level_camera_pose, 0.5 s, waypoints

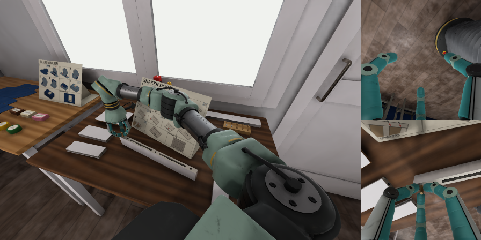R -285 462 487, 0 100 0, 29 0 -96, 11, tips 0 -13 146, 12 7 146, -12 7 147. L -510 348 -193, 6 100 -4, 60 -1 80, 104, tips 0 60 147, 52 -30 147, -52 -30 146. Base. Head -44 38. Camera 544, 0 62 79, 100 0 0
R429615372500600500529500404011t500500500i500500500m500500500 L372587202506600496560499580104t500500500i500500500m500500500 B500500500 E500500

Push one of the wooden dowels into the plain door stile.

R429613372500600500529500404014t500498500i501500501 L373587202506600496560499580105i500500499 E501500
